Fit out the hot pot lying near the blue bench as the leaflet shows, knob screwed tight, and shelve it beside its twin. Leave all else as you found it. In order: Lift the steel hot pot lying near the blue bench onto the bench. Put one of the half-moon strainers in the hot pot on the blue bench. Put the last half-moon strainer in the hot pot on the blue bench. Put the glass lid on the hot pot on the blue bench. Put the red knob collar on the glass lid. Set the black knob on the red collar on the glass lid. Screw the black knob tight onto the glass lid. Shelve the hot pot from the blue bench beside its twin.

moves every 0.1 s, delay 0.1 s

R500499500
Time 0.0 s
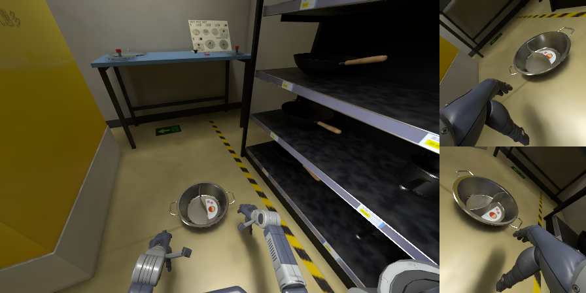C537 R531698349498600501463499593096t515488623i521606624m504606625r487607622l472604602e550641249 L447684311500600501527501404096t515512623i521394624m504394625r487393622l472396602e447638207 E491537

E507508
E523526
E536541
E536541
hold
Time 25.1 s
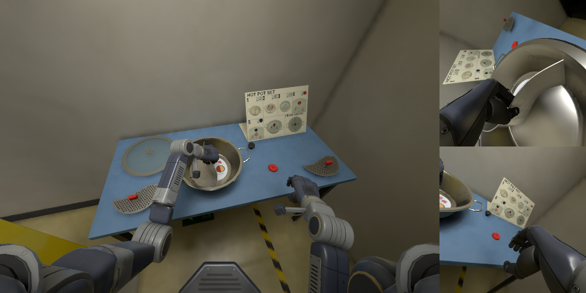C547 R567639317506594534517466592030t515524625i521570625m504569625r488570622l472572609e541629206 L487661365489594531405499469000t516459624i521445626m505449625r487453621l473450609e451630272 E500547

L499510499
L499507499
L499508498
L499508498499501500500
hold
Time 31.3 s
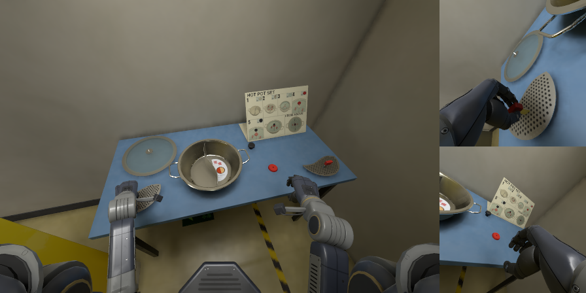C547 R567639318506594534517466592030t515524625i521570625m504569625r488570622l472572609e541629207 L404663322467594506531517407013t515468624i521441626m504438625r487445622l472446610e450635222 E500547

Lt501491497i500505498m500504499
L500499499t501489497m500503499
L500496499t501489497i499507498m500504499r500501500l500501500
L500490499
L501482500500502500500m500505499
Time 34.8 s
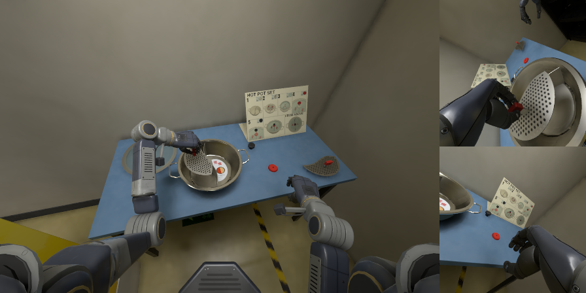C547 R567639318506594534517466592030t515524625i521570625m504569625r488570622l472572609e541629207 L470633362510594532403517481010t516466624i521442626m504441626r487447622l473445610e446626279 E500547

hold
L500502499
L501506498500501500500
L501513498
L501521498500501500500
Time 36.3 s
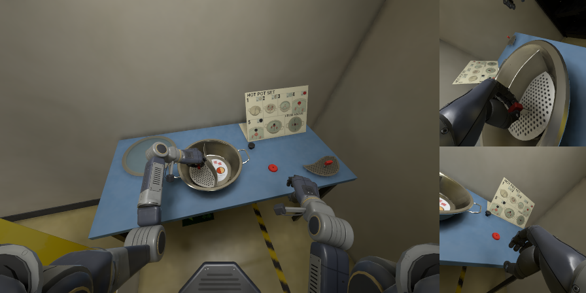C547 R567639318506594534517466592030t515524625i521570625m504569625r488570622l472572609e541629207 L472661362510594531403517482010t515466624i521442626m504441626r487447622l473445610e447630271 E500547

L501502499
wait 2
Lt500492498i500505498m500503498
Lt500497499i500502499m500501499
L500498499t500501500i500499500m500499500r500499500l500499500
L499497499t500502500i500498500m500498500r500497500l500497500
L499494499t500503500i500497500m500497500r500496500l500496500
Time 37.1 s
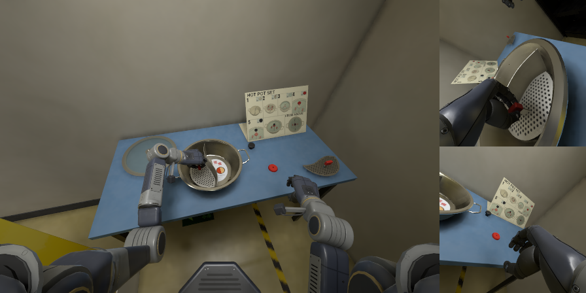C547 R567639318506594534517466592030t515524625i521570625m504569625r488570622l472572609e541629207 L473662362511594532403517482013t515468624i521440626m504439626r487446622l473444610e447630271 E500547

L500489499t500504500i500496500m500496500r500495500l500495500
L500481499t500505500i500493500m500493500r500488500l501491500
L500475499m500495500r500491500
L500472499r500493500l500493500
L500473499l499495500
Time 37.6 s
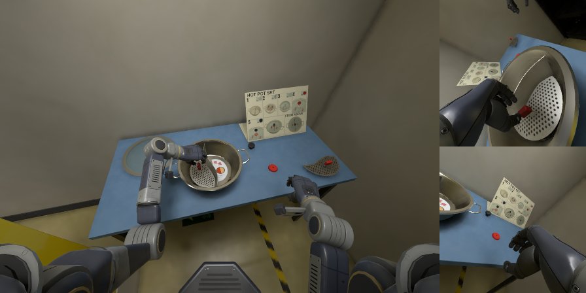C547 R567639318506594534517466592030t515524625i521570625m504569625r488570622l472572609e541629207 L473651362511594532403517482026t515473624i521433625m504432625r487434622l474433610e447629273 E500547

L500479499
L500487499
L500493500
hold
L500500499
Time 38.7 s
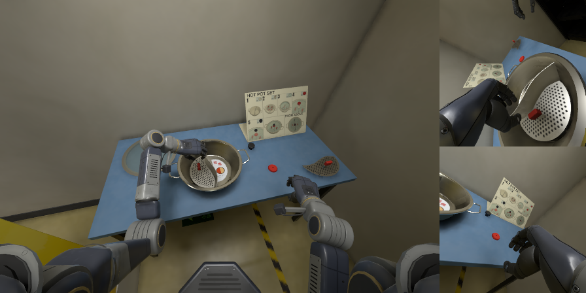C547 R567639318507594534517465592030t515524625i521570625m504569625r488570622l472572609e543629208 L473644363511594532403517482026t515474624i521432625m504432625r487432622l473430610e448628277 E500547

B535472503
B540468503
B540469502
B534473502
B523481502
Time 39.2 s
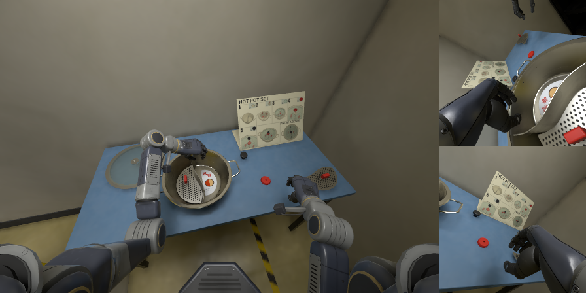C548 R566640317506594533517466593030t515524625i521570625m504569625r488570622l472572609e540629205 L472645362510595531403516482026t515474624i521432625m504432625r487432622l473430610e445628273 E500547

B510492501
hold
L496498496
hold
hold
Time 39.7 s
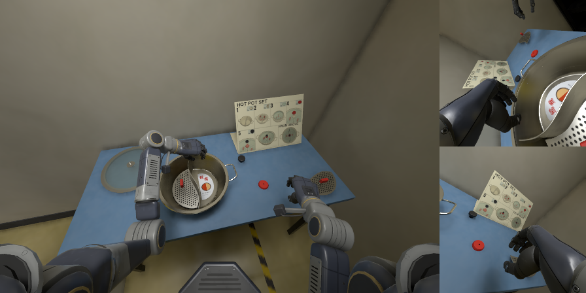C547 R567639318507594534517465592030t515524625i521570625m504569625r488570622l472572609e542629207 L473644363511594532403517482026t515474624i521432625m504432625r487432622l473430610e447628276 E500547

hold
hold
hold
hold
hold
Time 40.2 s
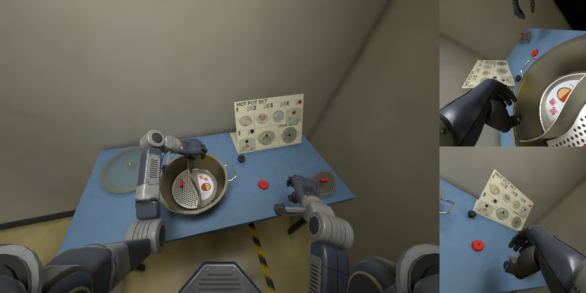C547 R567639318506594534517466592030t515524625i521570625m504569625r488570622l472572609e541629207 L473645362511594532403517482026t515474624i521432625m504432625r487432622l473430610e446628275 E500547

R507500503499499499500
R516502507498497497500
R529504512498494495500
R540505517497492494500
R548505521496491492500
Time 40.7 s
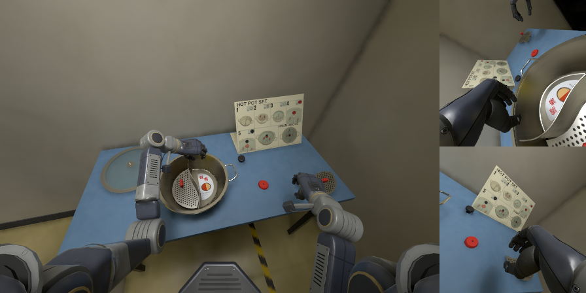C547 R579641323510595531507469595030t515524625i521570625m504569625r488570622l472572609e545634220 L473645362511594532403517482026t515474624i521432625m504432625r487432622l473430610e446628275 E500547

R553505523495491491500
R554506523495490491500
R554506522495490491500
R550505521495491491500
R543504518496492492500
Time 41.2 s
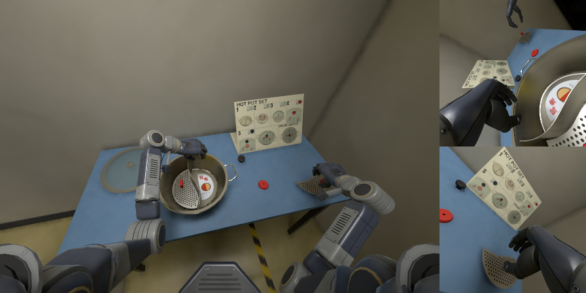C547 R608645336520595524485479597030t515524625i521570625m504569625r488570622l472572609e556636252 L472645362511594532403517482026t515474624i521432625m504432625r487432622l473430610e446628275 E500547

R531502512497494494500
R520501507498496496500
R509500503
hold
hold
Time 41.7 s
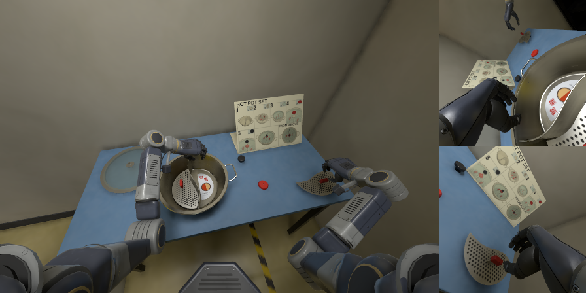C547 R619646340524594522477483596030t515524625i521570625m504569625r488570622l472572609e562633261 L472645362510594532403517482026t515474624i521432625m504432625r487432622l473430610e446628275 E500547

hold
hold
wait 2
R499499498
hold
R499499499
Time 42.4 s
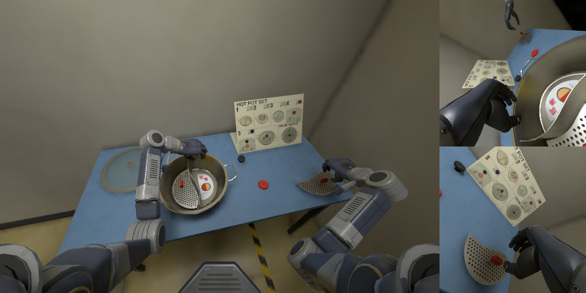C547 R618646340524594522477483596030t515524625i521570625m504569625r488570622l472572609e561634261 L473645362511594532403517482026t515474624i521432625m504432625r487432622l473430610e446628275 E500547

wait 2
R502505501t500503500i500499500m500499500r500498500l500498500
R505511503500499499500t500508498i500497499m500498499
R509519506t500502500i500499500m500499500
R511525507t500499500i500499500m500499500
R508526505501499500500
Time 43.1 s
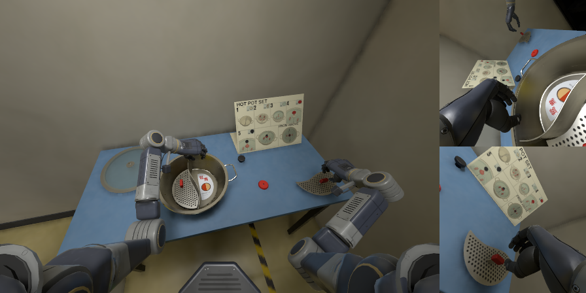C547 R622652342525594522476483596025t515528624i521568625m504568625r488568622l472570609e562633262 L473645362511594532403517482026t515474624i521432625m504432625r487432622l473430610e446628275 E500547

R503522502
R501516500
R500510499t500503500i500497500m500496500r500495500l500496500
R499505499t500504500i500496500m500495500l500495500
R499502499t500504500i500496500m500495500r500494500l500495500
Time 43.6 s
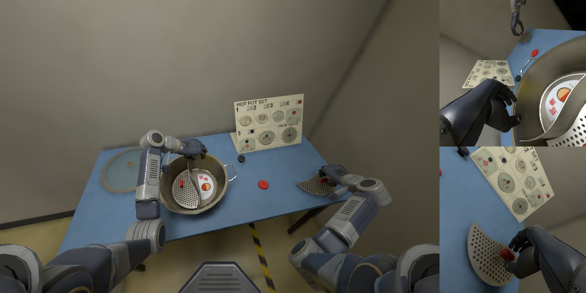C547 R623662343525594523475483595023t515528624i521566625m504565625r488565622l472568609e562634261 L472645362511594532403517482026t515474624i521432625m504432625r487432622l473430610e446628275 E500547

Rt500504500i500496500m500495500r500495500l500495500
R499500499t500503500i500496500m500495500r500495500l500495500
R499500499t500503500i500496500m500495500r500494500l500495500
R499500499t500501500i500496500m500500499r500494500l500495500
Rt500499500i500496500m500501499r500494500l500494500
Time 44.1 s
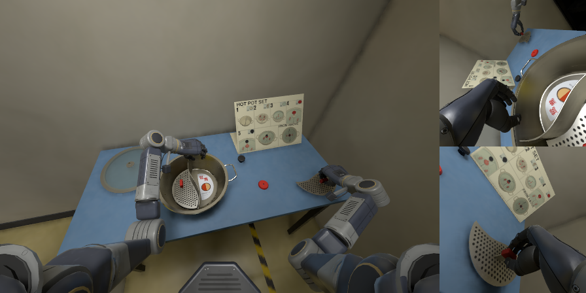C547 R623663344525594524475483595012t515532624i521560625m504559626r488557622l472560609e562634261 L473645362511594532403517482026t515474624i521432625m504432625r487432622l473430610e446628275 E500547

Rt500502500i500499500m500498500r500498500l501496500
Rt501507498i500498499m500496500
R500500499t501512497i500496498m500495499
R500499499t501513496i500495498 L499498499
R500496499i499494498m500495498r500499500 L497494499500497500500
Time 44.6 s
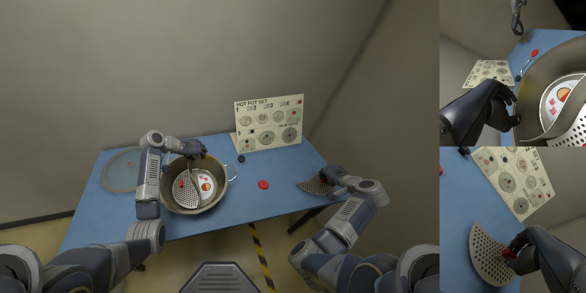C547 R623663344525594523475483595010t515534624i521559625m504559626r488554622l473555609e562634261 L473645362511594532403517482026t515474624i521432625m504432625r487432622l473430610e446628275 E500547

R499492499 L494489500500493500500
R497484499 L489480500500487500500
R492477499500498499500i500493498 L483471500500482500500
R481473499500494500500 L480464500500477500500
R469472499500490500500 L478460500500475500500
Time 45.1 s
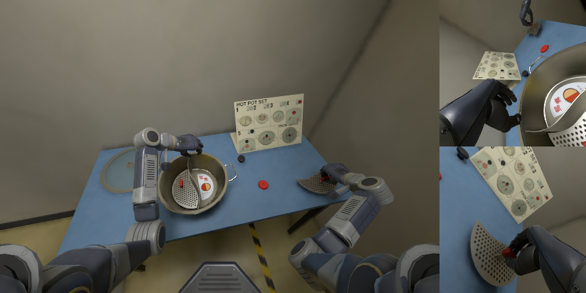C547 R621656343524594524473483595010t515534624i521559625m504559626r488553622l473555609e562633261 L466634363503594533410517460026t515474624i521432625m504432625r487432622l473430610e446629274 E500547

R458472500500485500500 L479462501501476500500
R450472500500482500500 L482468501500479500500
R446473500500481500500 L487478500500486500500
R446473499500481500500 L492486500500491500500
R446473499500481501500 L496493499
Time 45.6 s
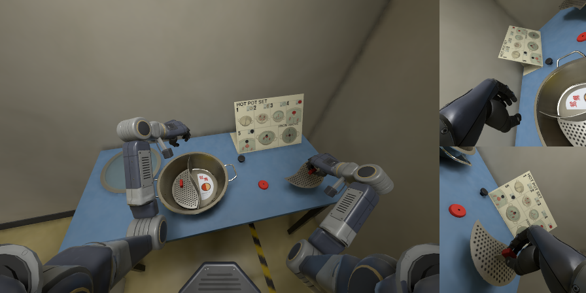C547 R595641344517594530446483582010t515534624i521559625m504559626r488553622l473555609e560634260 L457617363491594532431517430026t515474624i521432625m504432625r487432622l473430610e447627278 E500547

R446473500500481501500
R446473500500481500500
R446473500500481500500
R446476500500481501500
R445482500500481501500
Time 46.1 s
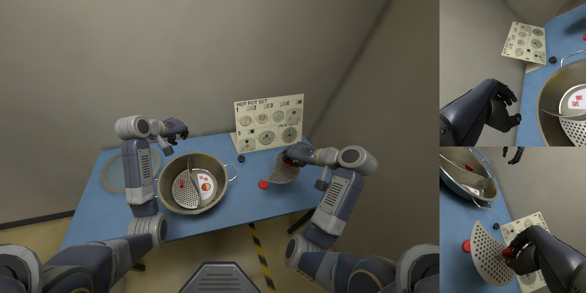C547 R565627344505594534420483557010t515534624i521559625m504559626r488553622l473555609e559632266 L456616363490594532432517428026t515474624i521432625m504432625r487432622l473430610e447626278 E500547

R444491500500481501500
R443500500500481500500t500511497m501494498
R442506500500481500500
R441508500500481501500
R441509500500482501500
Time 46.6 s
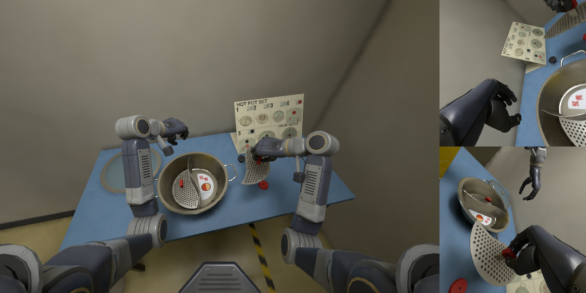C547 R533625344492594533404484525010t515534624i521558625m504558626r488553622l473555609e555631269 L456616363490594532432517428026t515474624i521432625m504432625r487432622l473430610e447626278 E500547

R442510500501482500500
R442510501501481500500
R443509501500481501500
R446508500500483501500
R453508500501485501500
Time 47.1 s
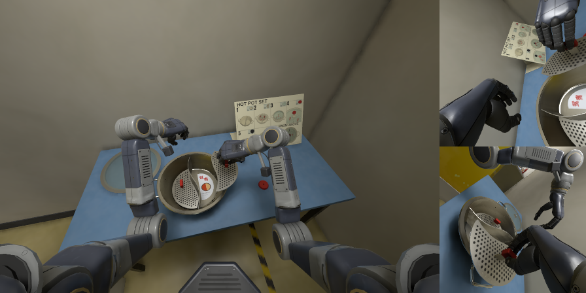C547 R500631345481594527402483490010t515534624i521558625m504558626r488553622l473555609e549628276 L456616363490594532432517428026t515474624i521432625m504432625r487432622l473430610e447626278 E500547

R466505500501489501500
R480502500500493500500
R492500500
R498499499
R501499498501500501500
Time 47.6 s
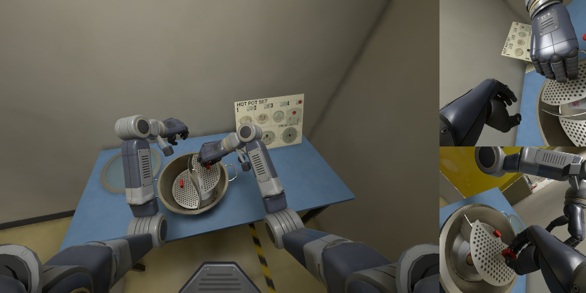C547 R486634345477594524405484475010t515534624i521558625m504558626r488553622l473555609e546625280 L456616363490594532432517429026t515474624i521432625m504432625r487432622l473430610e447626278 E500547

hold
L500499499
hold
hold
hold
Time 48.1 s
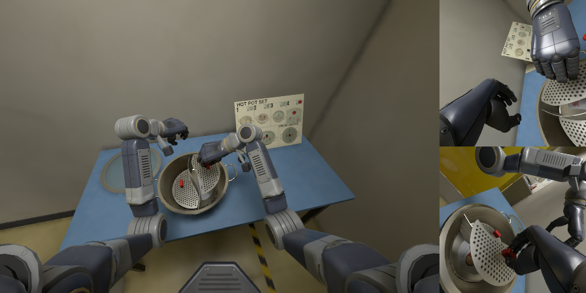C547 R486634345477594525405483475010t515534624i521558625m504558626r488553622l473555609e546625280 L456616363490594532432517428026t515474624i521432625m504432625r487432622l473430610e447626278 E500547

R501499499
Ri500495498m500494496
hold
hold
hold
R500503499500499499500
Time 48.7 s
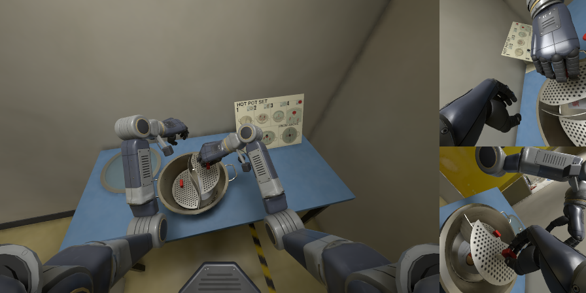C547 R486634345477594525405483475010t515534624i521558625m504558625r488553622l473555609e546625280 L456616363490594532432517429026t515474624i521432625m504432625r487432622l473430610e447626278 E500547

R499509500501498498500
R498517500501497498500
R498523499501498498500
R498525498501499498500
R498524498
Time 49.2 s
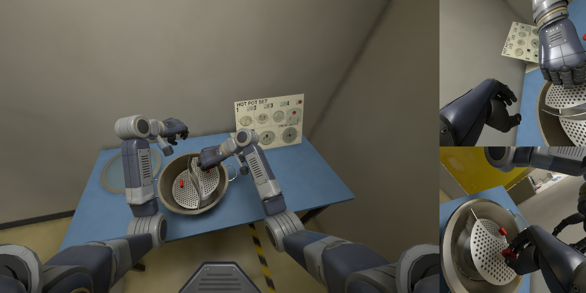C547 R485644345480595525405487471010t515534624i521558625m504558625r488553622l473555609e546626278 L456616363490594532432517429026t515474624i521432625m504432625r487432622l473430610e447626278 E500547

R498523498
R498522498
R497521498
R497519498
R498516498
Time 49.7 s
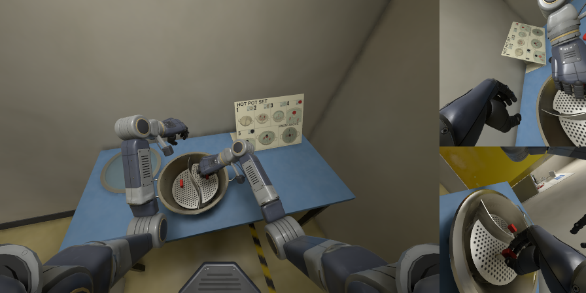C547 R484657345480595525405487471010t515534624i521558625m504558625r488553622l473555609e546628275 L456616363490594532432517429026t515474624i521432625m504432625r487432622l473430610e447626278 E500547

R499512498
R499507499
R499504499
hold
hold
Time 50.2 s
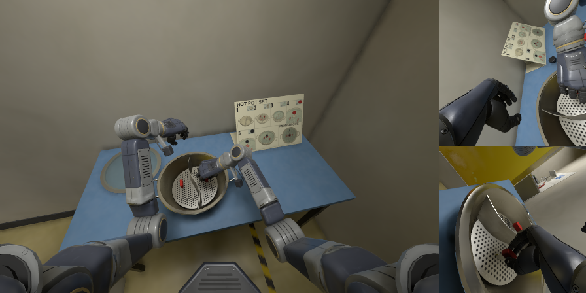C547 R483662344480595525405487471010t515534624i521558625m504558625r488553622l473555609e546629274 L456616363490594532432517429026t515474624i521432625m504432625r487432622l473430610e447626278 E500547

hold
Lt500501501i500498501m500501499
Lt500509502i499489502m501509494r500505497l500501499
Lt500522502i497476502m501519478r501519485l503514495
Lt500531499i495471498m502520463r503528464l506526481
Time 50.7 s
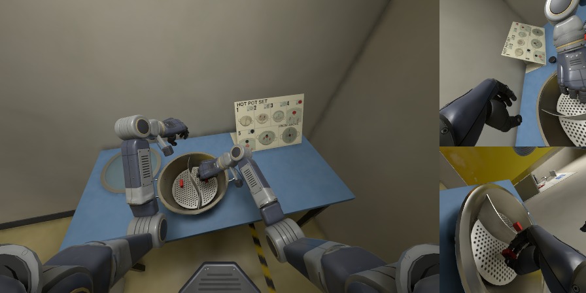C547 R483662345480595525405487471010t515534624i521558625m504558625r488553622l473555609e546629274 L456616363490594532432517429037t515484626i519419628m503444616r487441616l473435608e447626278 E500547

Lt501528497i496475496m503511462r503520455l506527463
Lm502505478r501506464l502515462
Lm500503491r500500485l501503475
Lm500501494l501500490
Lr500500498
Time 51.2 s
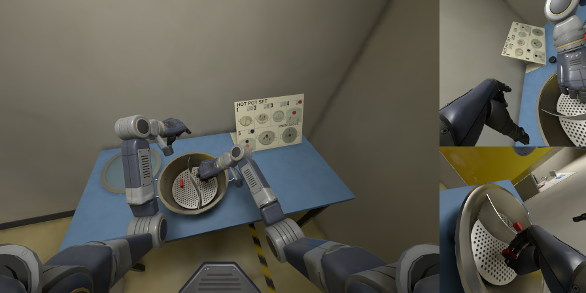C547 R483662345480595525405487471010t515534624i521558625m504558625r488553622l473555609e546629274 L456616363490594532432517429070t515511623i516396624m506457577r490461570l479461563e447626278 E500547

Rt500506498i500497499m500497499 L497501499500499500500t499493501i499508501r500499497l500500496
Rt501500500i500499500m500499500 L491504500500497499500t499489501i499512501r500499497
R500498499t500499500i500502500m500501500r500502500l500502500 L482509501499493498500t500487500i500511500
Rt500498500i500503500m500503500r500503500l500503500 L471515502498490497500t500489496i500506498
R500495499t499497500i500504500m500504500r500505500l500505500 L461521504498487496500t500489490i500508488
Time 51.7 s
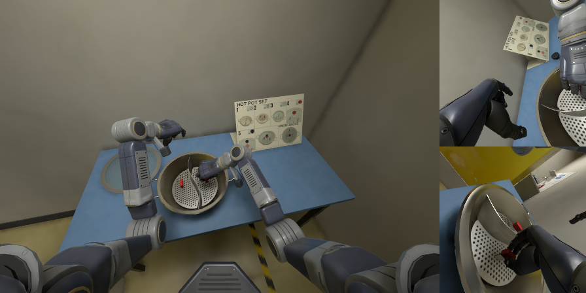C547 R483661345480595525405487471014t516531625i521560625m504560625r488554622l473557609e546629274 L448621364490595529440517422048t515497623i515410625m506457574r490460566l478461559e446628276 E500547

R501492499t499494500i500506500m500507500r500511500l500507500 L454524505498484496500t501488483i501512482
R501486499t500495500i500505500m500506500l499511500 L451525505497483496500t501490486i501510485
R500478499t500498500r500509500l500508500 L450525505497484496500t501488492i501509493
R500473499i500502500l500506500 L450526505497484495500t500490498i501510499
R501472499 L451526504497483495500i500503500
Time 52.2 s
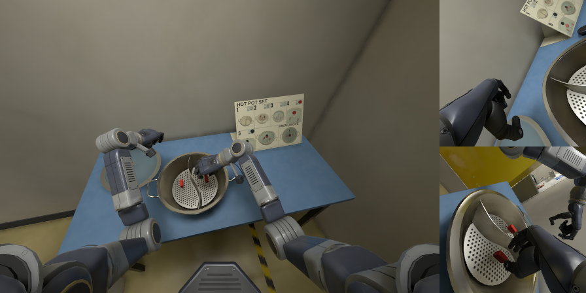C547 R483652345480595526405487471026t515526625i521567625m504567625r487567622l473569609e546628276 L421635367491598520468516407021t517478607i517428608m506457574r490460566l478461559e442629274 E500547

R501476499l500501500 L451525504498483496500t500499499i500501499m500500499r500500499
R501483499 L451524505498483496500t500503500i500504500m499500500r499500500
R501491499 L451525505497483496500t500501500r500500501
R500496499 L450525505497483496500t501497500r500500501
L453523505498484496500t501496500i500502500
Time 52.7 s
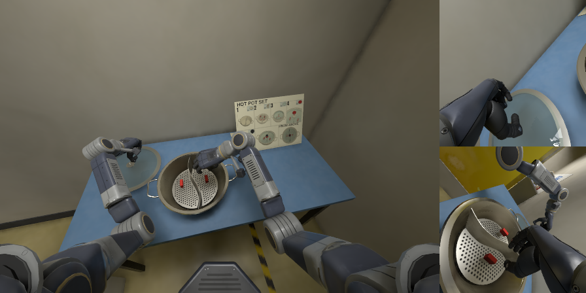C547 R483644345480595525405487471026t515526625i521567625m504567625r487568622l473570609e546626278 L393650370495599512502512401016t517476606i517433608m506457574r490460566l478461559e436625278 E500547

L458521504498486497500t501496500m501500500
L467516503498489498500t500499500i501503499r500500499
L479510502499492499500t500499500i500501500
L489504501500496500500t500500499i500502499
L497500499500498500500t500499500i500499500
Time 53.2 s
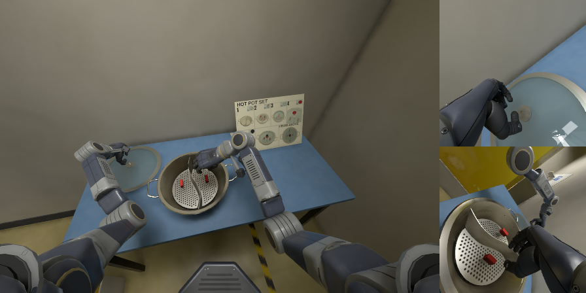C547 R483644344480595525405487471026t515526625i521567625m504567625r487568622l473570609e546626278 L377659371498600508520508402012t517473606i518435608m507457574r490460566l478461559e430621283 E500547

Li500499500
hold
L501499500
hold
hold
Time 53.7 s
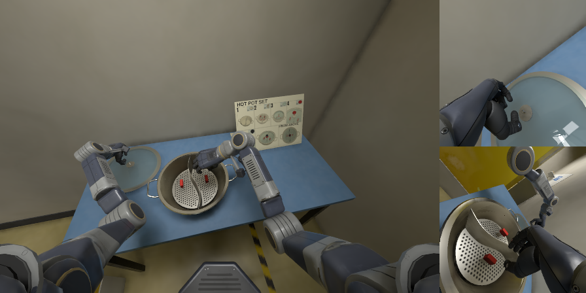C547 R483644345480595525405487471026t515526625i521567625m504567625r487568622l473570609e546626278 L377659372498600508521508403011t517472606i518434608m507457574r490460566l478461559e430621283 E500547

hold
hold
L502498499
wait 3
L501503498
L500508498
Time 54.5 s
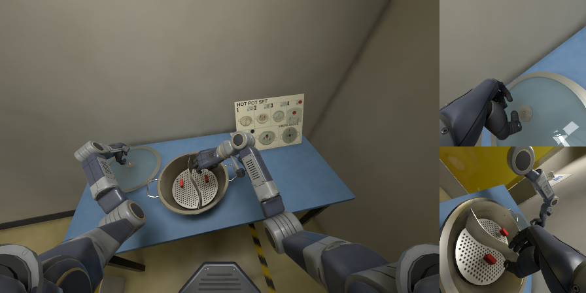C547 R483644345480595525405487471026t515526625i521567625m504567625r487568622l473570609e546626278 L377659372498600508521508403011t517472606i518434608m507457574r490460566l478461559e430621283 E500547

L500513499
L501516500
L501516499501501500500
L501514498
L501512499
